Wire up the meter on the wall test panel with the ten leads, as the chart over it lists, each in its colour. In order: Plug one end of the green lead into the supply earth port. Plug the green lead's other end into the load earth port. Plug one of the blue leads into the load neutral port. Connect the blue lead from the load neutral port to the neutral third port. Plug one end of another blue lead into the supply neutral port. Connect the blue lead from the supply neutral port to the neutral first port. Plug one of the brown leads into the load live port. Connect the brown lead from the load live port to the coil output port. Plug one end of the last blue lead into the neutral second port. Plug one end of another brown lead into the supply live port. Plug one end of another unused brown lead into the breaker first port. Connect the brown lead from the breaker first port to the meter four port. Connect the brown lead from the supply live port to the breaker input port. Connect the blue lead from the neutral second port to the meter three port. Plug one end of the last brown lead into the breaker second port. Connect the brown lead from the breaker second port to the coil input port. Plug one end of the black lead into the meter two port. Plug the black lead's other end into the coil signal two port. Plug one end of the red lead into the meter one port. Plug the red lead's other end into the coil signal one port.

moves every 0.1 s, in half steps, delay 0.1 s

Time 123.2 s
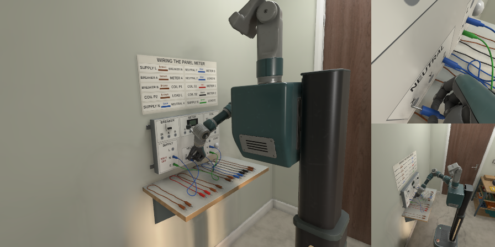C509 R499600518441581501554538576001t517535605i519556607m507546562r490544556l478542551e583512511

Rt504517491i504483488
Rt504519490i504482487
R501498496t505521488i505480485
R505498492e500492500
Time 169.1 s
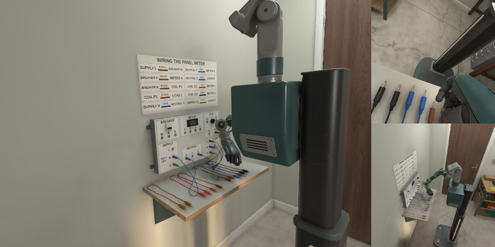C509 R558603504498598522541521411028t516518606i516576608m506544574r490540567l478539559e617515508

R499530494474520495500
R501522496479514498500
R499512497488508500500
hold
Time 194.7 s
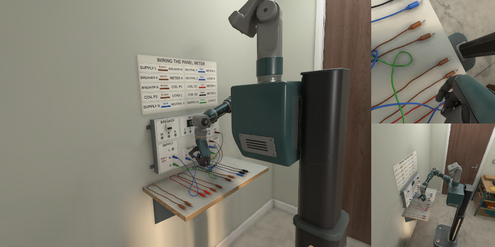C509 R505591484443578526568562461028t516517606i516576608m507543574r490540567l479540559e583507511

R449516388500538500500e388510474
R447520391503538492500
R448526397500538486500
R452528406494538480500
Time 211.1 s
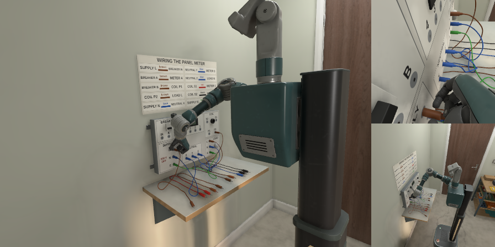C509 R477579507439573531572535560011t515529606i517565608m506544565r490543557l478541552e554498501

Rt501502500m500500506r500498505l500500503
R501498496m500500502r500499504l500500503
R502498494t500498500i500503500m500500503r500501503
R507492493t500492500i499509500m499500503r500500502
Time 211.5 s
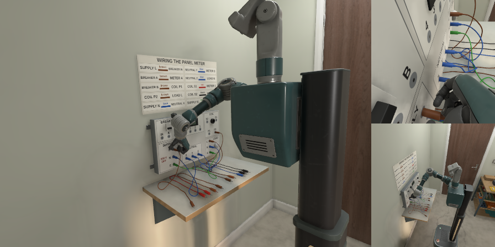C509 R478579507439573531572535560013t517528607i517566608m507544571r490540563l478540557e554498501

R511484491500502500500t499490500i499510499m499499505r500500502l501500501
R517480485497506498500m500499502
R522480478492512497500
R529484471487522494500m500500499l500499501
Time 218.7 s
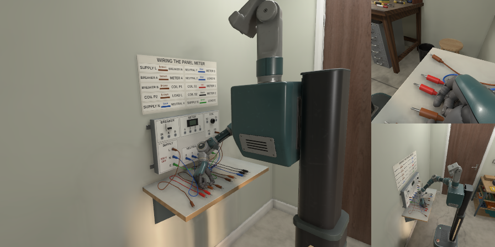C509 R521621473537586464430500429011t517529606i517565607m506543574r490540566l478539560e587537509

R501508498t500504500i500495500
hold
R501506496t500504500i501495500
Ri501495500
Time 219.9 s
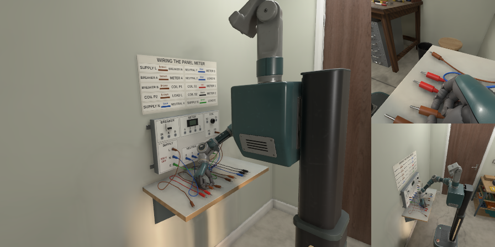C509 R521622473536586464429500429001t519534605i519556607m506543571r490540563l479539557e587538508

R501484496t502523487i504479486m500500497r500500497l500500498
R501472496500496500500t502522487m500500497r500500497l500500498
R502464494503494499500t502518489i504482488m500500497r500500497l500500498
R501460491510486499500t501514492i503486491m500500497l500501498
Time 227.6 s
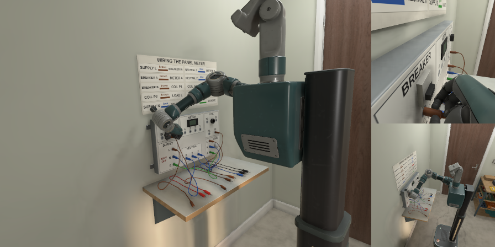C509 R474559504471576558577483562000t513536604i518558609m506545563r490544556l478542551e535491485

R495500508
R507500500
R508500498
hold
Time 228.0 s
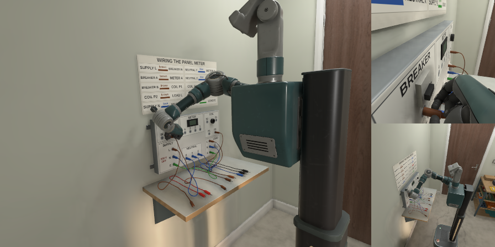C509 R474559504470576558577484562000t514536605i518557609m506545563r490544556l478542551e536491485

hold
Rt504518490i504481487
R502500501t501506497i501493496
Rt500499500i500501500
Rt500499500
Rt500498500i500502500
Rt500497501i500502500
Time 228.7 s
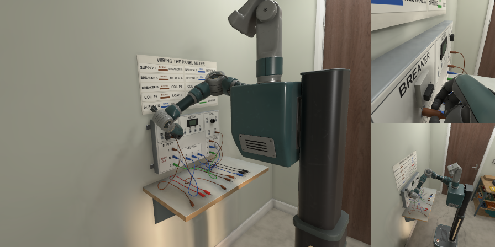C509 R474559504470576558577483562002t514535605i518558609m506545563r490544556l478542551e536490486

Rt500494501i499507499m500499502r500499501l500499501
Rt502492502i499507499m500499505r500498505l501498504
Rt503492502i499504499m500500506r500499504l500499503
Rt503499500m500500506r500498506l501498505
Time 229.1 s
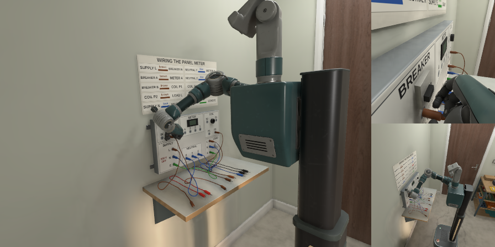C509 R475559505470576558577483562011t514528606i517565608m506544565r490542558l478541552e537490486

Rt502503500m500500505r500499505l500500503
Rt501504499m500500502r500499504l500500503
R502498494t500502500m500499505r500499503l501499503
R504492491r500500502
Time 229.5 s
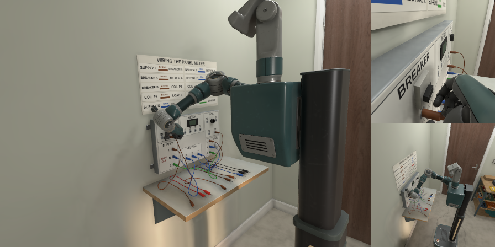C509 R475559505470576557577483562012t517528607i517566608m506544571r490541564l478540557e537490486

R507484486500502500500r500500502l501500501
R512478479499508502500l500500501
R515480474496518502500m500500499
R522488467492528502500e491496489
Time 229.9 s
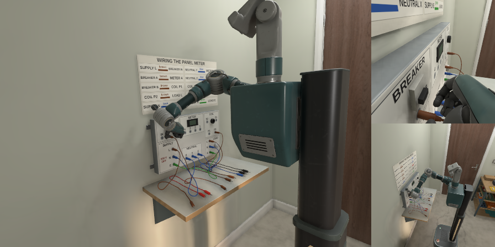C509 R476556502471576558578484560011t517529607i517566608m506543575r490540567l479539559e537489485

R530494462488538504500r500500499e491496489
R537498458487546506500e494500494
R544502455486548507500e497502498
R550506454487550508500e502490497
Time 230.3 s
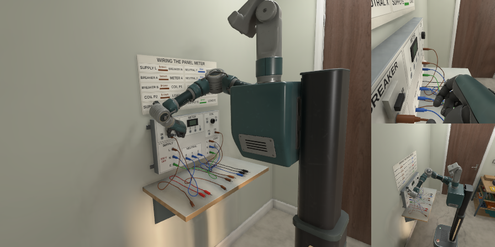C509 R483555495484580558592491538011t517529607i517566608m506543574r490540566l479539560e535488484

R551506455489552509500e506478494
R553510456488552511500e510478499
R554514459490552512500e520490513
R555516464492552512500
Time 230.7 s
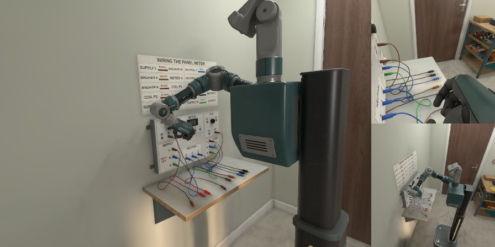C509 R494557485498584554600501502011t517529607i517566608m506543574r490540566l479539560e537484483

R553518468492552512500
R552520472492554512500
R550522475495554511500e544520543
R548524479497554512500
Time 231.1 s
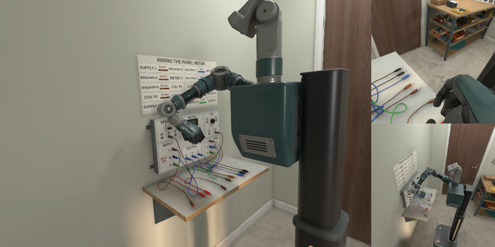C509 R506561478510587548592510463011t517529607i517566608m506543574r490540566l479539560e544485489

R545526482500554512500
R543528485501554510500
R541530489502554508500
R539534492500554507500
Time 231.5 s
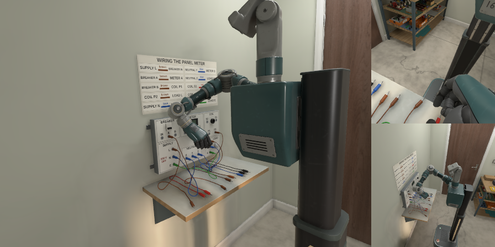C509 R517567474520589541569517430011t517529607i517566608m506543574r490540566l479539560e555488498

R537536495501552506500
R533538498501554506500
R532540499502554504500
R531542501502554501500
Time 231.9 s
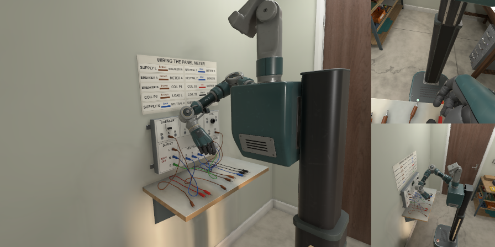C509 R525575473530590532535521409011t517529607i517566608m506543574r490540566l479539560e566491504

R528544501500554500500
R527546503497554501500
R526548505497554501500e563548520
R523550505497554498500e563550517
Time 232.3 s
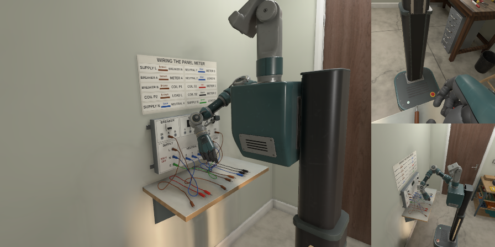C509 R532585473540590518495521402011t517529607i517566608m506543574r490540566l479539560e578496508

R520550506494552498500e563554513
R517552507491552499500e568562509
R516552508488552500500
R514552507486550500500
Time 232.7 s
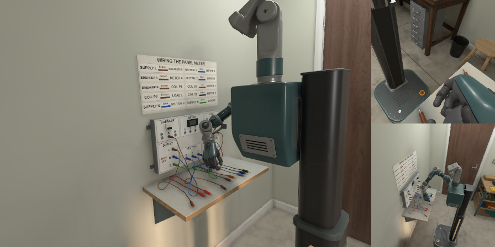C509 R537597474544590496457517411011t517529607i517566608m506543574r490540566l479539560e592508511

R514550504484546502500
R511546502484542502500
R509540501486536503500
R506532502487528506500
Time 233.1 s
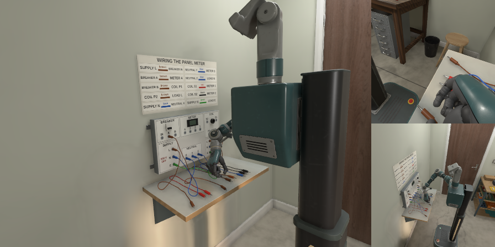C509 R540608475538588471429508430011t517529607i517566608m506543574r490540566l479539560e603518511

R504524501488520504500
R503512499493512503500
R501504498
hold
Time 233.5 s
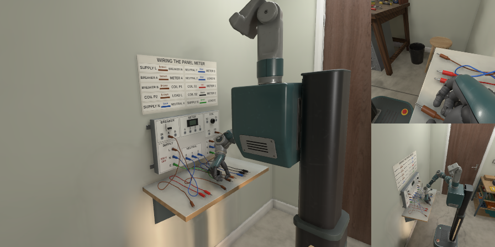C509 R541613475530586458418501442011t517529607i517566608m506543574r490540566l479539560e609524510

hold
hold
hold
R495508489
R490518482
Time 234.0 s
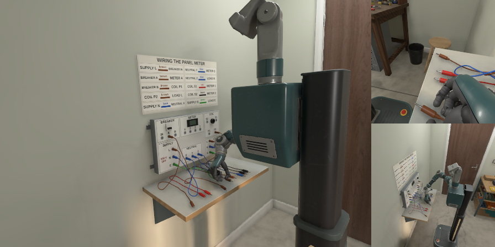C509 R541613474530586458418500443011t517529607i517566608m506543574r490540566l479539560e609524509

R489524481
R489524483
R493524488500500500500
R497522493
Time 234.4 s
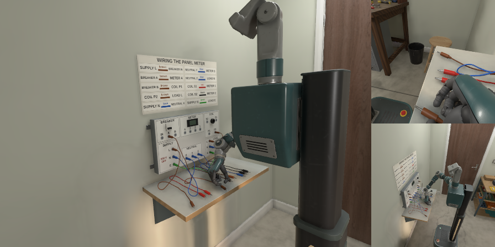C509 R539618471530586458418500442011t517529607i517566608m506543574r490540566l479539560e606527510

R501518496
R499514497t501503500i501497500
R498508499t501505500i501495500
R499504497i501495500
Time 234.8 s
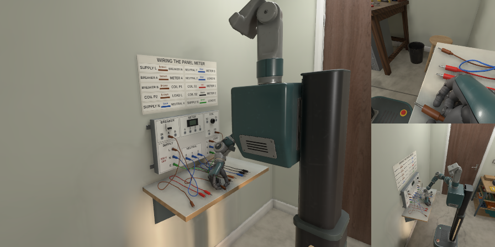C509 R538622471530586458418500442010t518529607i518565608m506543574r490540566l479539560e604529510

Rt499503500i500495500
Ri500495500
Rt499502500i500495500
R501504498t499499499i500499499
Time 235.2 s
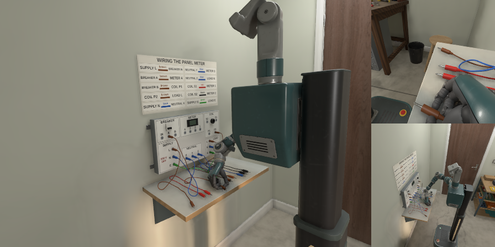C509 R538622471530586458418500442003t518533607i518559608m506543574r490540566l479539560e604529510

R501502498t500505497i501495497m500500498r500500498l500500498
R501494498t501513492i503488492m500500497r500500497l501500497
R502482497t502522488i504480487m500500497
R501472496503498499500t502517491i502483490m500500497r500500497l501501497
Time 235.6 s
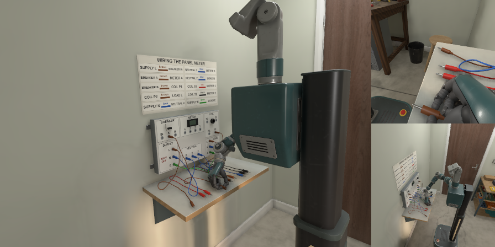C509 R538622471530586458418500442001t518534605i520557607m506543572r490540564l479539558e604529510

R501466496506494499500t502513493i499487493m500500497r500500497
R499462494511486495500t503509495i501491495m500500497l500500498
R497458493514476493500t502511495i502489494m500500497r500500497l500500498
R493456493520466494500t502513493i502487492m500500497l500500498
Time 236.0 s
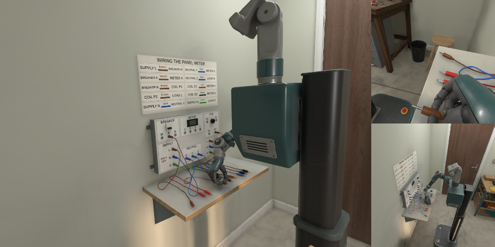C509 R539615470533587463421504438000t517535606i519556607m506543568r491540561l479540555e604524510

R493454496523460494500t502516491i502485490m500500497r500501497l500501498
R492450497523456494500t503518489i503483488m500500497l500501498e457464503
R492450497524454497500t503520488i504481487m500501498
R491452499522452500500t504522486i505480485r499501499l500501499
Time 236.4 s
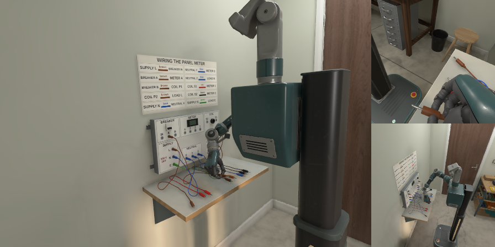C509 R537605471544589489442519420000t517535606i519556607m506543565r491541558l479541553e595514512

R489452502518450502500t503520488i504481487m500501499r499501499l500501499
R488452507515450503500t503522486i505480485m500501499
R490452508515450503500t503518489i504482488r500501499l500501499
R489454509512448503500t502514492i503486491m500501498r500501498l500501498
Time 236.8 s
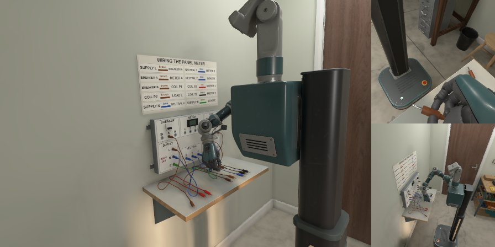C509 R535595474541589518474530408000t517535606i519556607m506545563r490542556l478542551e586505511

R489456509509448504500t501510494i502489493
R487458513509448504500t501509495i502490494m500500499r500501499
R485458516508448503500m500500501r500501500l500499501
R483460518506448502500
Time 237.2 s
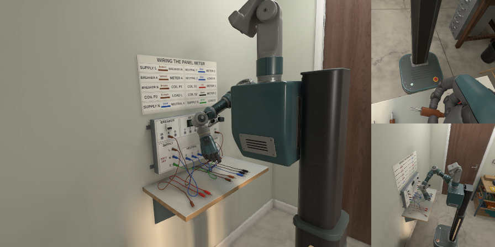C509 R532585478527588539509537408001t516535606i522556607m506546561r490543555l478543550e580498509

R485462519503448502500
R484464521503448502500e489474491
R483464522504448501500
R482466524504448498500
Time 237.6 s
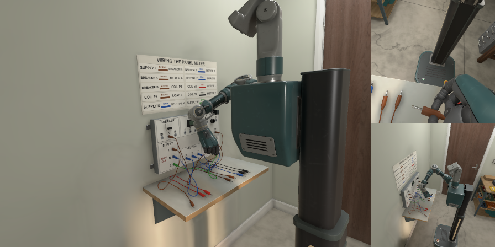C509 R528577483508587548544540420001t516535606i519556607m506546562r490543555l478542551e577493507

R480470527504448498500
R479472529504446498500
R479474529505446496500
R477476531505448496500
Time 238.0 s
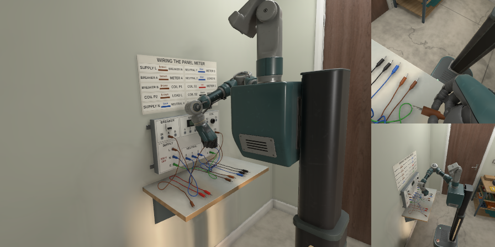C509 R523570490490586550572541444001t516535606i519556607m506546562r490543555l478542551e575489506

R475478531507448497500
R475480531508448496500e497484493
R475482534509448497500e500482493
R474484536509448497500
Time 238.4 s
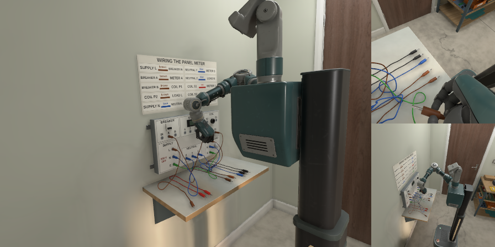C509 R517565497474585546589539478001t516535606i519556607m506546562r490543555l478542551e575486505

R474486536511448498500
R472490535511450498500
R474492533510450499500t501510495i502489493r500500501l501500500
R474492533511452502500t501509495i502490494
